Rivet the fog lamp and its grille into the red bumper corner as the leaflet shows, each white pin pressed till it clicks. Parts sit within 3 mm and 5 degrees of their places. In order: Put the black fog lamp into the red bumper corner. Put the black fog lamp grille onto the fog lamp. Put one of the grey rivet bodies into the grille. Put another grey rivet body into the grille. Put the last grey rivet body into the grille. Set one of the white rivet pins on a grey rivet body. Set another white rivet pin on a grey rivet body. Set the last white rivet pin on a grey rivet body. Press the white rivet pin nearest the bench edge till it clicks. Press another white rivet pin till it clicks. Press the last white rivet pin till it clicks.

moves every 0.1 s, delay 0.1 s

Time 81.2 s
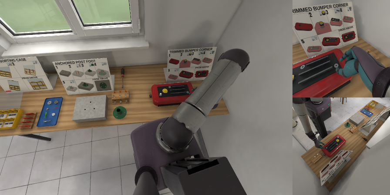C563 R594710373451578539562500579014t515526625i515567626m507543574r490540566l479539559e582587334

R566501501500503500500
R566500501500503500500
R564504501501503500500
R561508500501503499500
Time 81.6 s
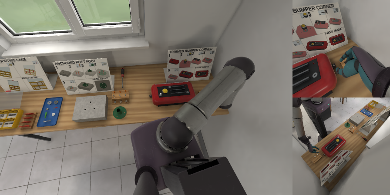C563 R618711374452578540564500577014t515526625i515567626m507543574r490540566l479539559e589592329

R549520500500503499500
R537531500500503500500
R523538500
R514537500
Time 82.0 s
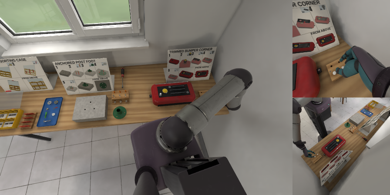C563 R635720375452577542567500575014t515526625i515567626m507543574r490540566l479539559e596609325

R506529500
R502521500
R500512500500501499500
hold
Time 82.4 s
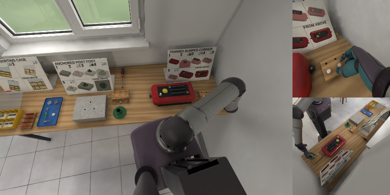C563 R637729375453577542567500574014t515526625i515567626m507543574r490540566l479539559e597617323

R499501499
hold
hold
hold
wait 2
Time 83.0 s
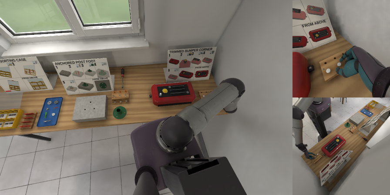C563 R637730375453578543567500574014t515526625i515567626m507543574r490540566l479539559e597618323

hold
R498499499
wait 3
R500499500
R500499501t500507500i501494500
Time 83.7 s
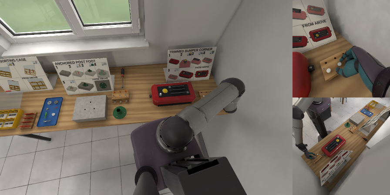C563 R637730375453578543567500574014t515526625i515567626m507543574r490540566l479539559e597618323

hold
Rt500506500i501494500
Rt500503499i500497499
Rt500505498i500494498m500500498r500500498l500500498
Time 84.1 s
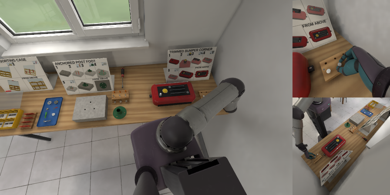C563 R637730375453578543567500574004t515533625i516561626m507544574r490540566l479539559e597618323

Rm500500497r500500497
R499498499i501496499m500500497r500500497l500500497
R499492499m500500497r500500497
R498483499501499500500t501505499r500501498l500501498
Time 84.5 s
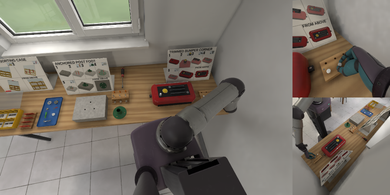C563 R637729375453578543567500574003t515534624i516560625m507544570r490540563l479539556e597617323

R494473500m500500498r500501498
R487465501500498500500
R478457503500497500500
R468453505500496500500
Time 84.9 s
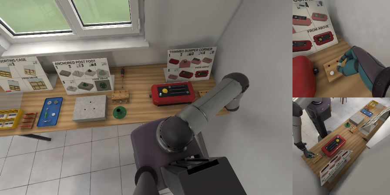C563 R634720375453577542566500575003t515534624i516560625m507544569r490541561l478540555e596610325

R456461506500496500500
R445473508500496500500
R437487509500496500500
R435495510500496500500
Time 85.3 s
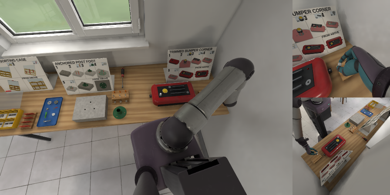C563 R616707378451578540563499578003t515534624i516560625m507544569r490541561l478540555e588591330

R434499510500496501500
R434500509500496501500
R434499509500496500500
R434499509500496500500
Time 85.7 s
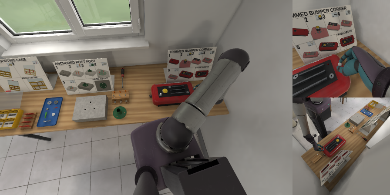C563 R596707381449577538560500580003t515534624i516560625m507544569r490541561l478540555e582587334

R434499510500496500500
R434500509500496501500
R436499509500497500500
R441499508500497500500
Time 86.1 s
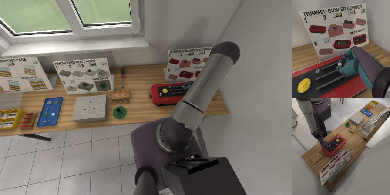C563 R573707385448578536556500583003t515534624i516560625m507544569r490541561l478540555e574583340

R454501506
R469504503500498500500
R484504501
hold
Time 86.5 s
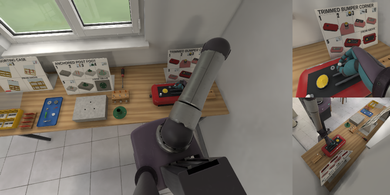C563 R559708387447578534554500584003t515534624i516560625m507544569r490541561l478540555e566583344

hold
R499500499
hold
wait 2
R494502503
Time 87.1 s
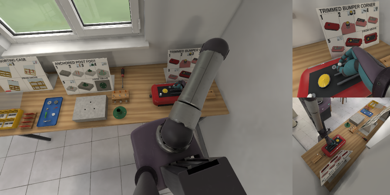C563 R557709387447578534554500584003t515534624i516560625m507544569r490541561l478540555e565584345

R488505507
R483508510
R483509510
R487509507
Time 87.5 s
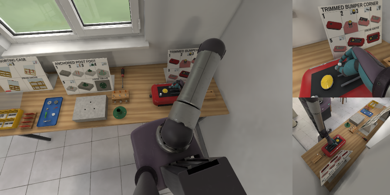C563 R554711390447578534554500584003t515534624i516560625m507544569r490541561l478540555e564585346

R493508504
R497507501
R499506500
hold
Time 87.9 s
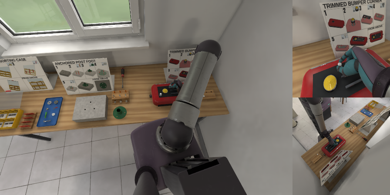C563 R551714392447578534554500584003t515534624i516560625m507544569r490541561l478540555e562588348

R500501499
hold
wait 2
R500501499
hold
